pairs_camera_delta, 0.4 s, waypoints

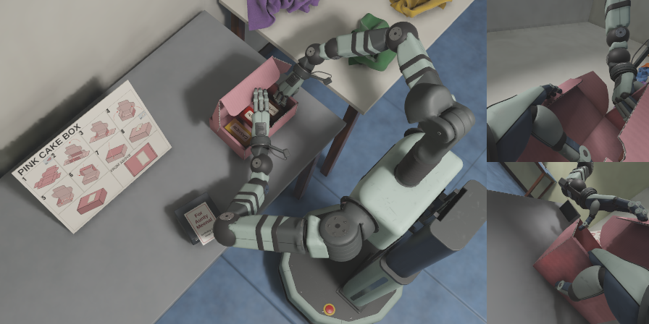R 143 -207 1774, -20 51 84, -71 51 -48, 4, tips 13 29 104, 18 45 104, 3 45 106, -11 47 102. L 61 -175 1642, -4 -62 78, 0 78 62, 81, tips 12 31 89, 19 -106 93, 3 -112 90, -10 -115 84. Base. Camera 1585, 2 -38 -93

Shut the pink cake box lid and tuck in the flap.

R: position x=+0 y=+4 z=+10 rotation rx=-0.4 ry=+0.3 rz=+0.2 grip=-4 thumb thumb_x=+3 thumb_y=+27 thumb_z=-12 index index_x=-1 index_y=-15 index_z=-7 middle middle_x=+1 middle_y=-10 middle_z=-5 ring ring_x=+1 ring_y=-5 ring_z=-2 | L: position x=-9 y=-4 z=+15 rotation rx=-0.6 ry=+0.2 rz=-0.1 thumb thumb_x=+0 thumb_y=+0 thumb_z=+0 index index_x=-2 index_y=-4 index_z=-3 middle middle_x=+0 middle_y=+2 middle_z=+1 ring ring_x=-1 ring_y=+7 ring_z=+5 | base forward=+0 left=+0 turn_left=+0.0
